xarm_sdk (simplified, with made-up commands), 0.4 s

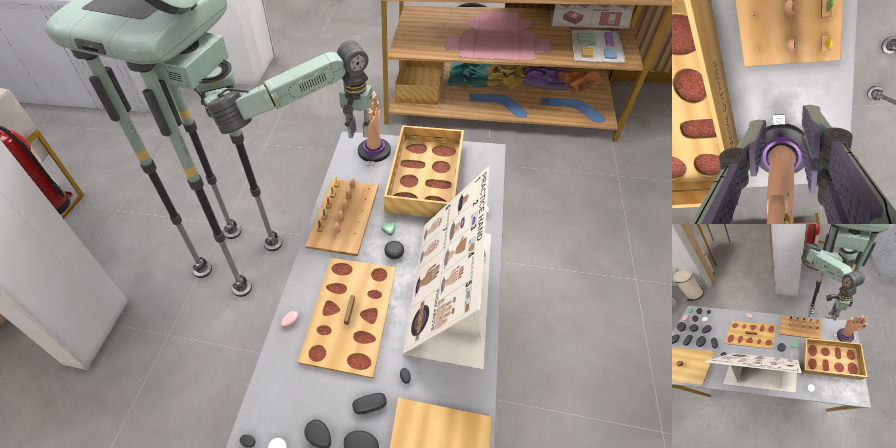R 731 21 192, 0 1 -100, -99 -13 -1, 30. Base. Camera 1274 -1027 1125, -36 55 -75, 89 44 -10
arm.set_servo_cartesian([730.6, 20.7, 192.0, -179.7, 0.4, -82.8])
arm.set_gripper_position(210)
base.move(0.0, 0.0, 0.0)

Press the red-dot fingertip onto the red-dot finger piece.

arm.set_servo_cartesian([736.6, -55.9, 130.7, -179.7, 0.1, -86.9])
base.move(0.0, -0.1, 0.0)
